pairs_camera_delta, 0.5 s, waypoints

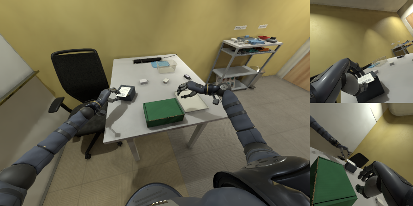R 162 -50 646, -58 39 72, -73 -64 -23, 16, tips 15 31 124, 21 62 126, 4 63 125, -12 63 122, -28 65 109. L -255 -50 713, 46 -3 89, -11 99 9, 22, tips 15 -28 125, 21 -65 126, 4 -65 126, -13 -66 122, -28 -68 109. Camera 1304, 0 -71 -71

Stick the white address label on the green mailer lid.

R: position x=+0 y=+0 z=+0 grip=+1 thumb thumb_x=+0 thumb_y=+0 thumb_z=+0 index index_x=+0 index_y=+0 index_z=+0 middle middle_x=+0 middle_y=+0 middle_z=+0 ring ring_x=+0 ring_y=+0 ring_z=+0 little little_x=+0 little_y=+0 little_z=+0 | L: position x=+6 y=-3 z=+41 rotation rx=+0.0 ry=-0.1 rz=+0.0 grip=+1 thumb thumb_x=+0 thumb_y=+0 thumb_z=+0 index index_x=+0 index_y=+0 index_z=+0 little little_x=+0 little_y=+0 little_z=+0
